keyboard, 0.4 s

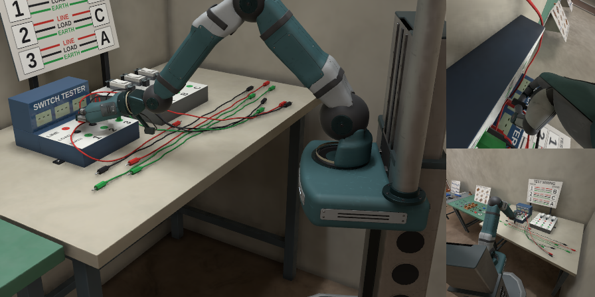R -375 582 1466, -56 30 77, -81 -1 -58, 1, tips 18 33 107, 19 55 109, 7 45 63. Base. Camera 667, 0 43 90, 100 1 0

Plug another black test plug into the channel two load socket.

> x1 thumb 1 6 -3 index 1 -4 -4
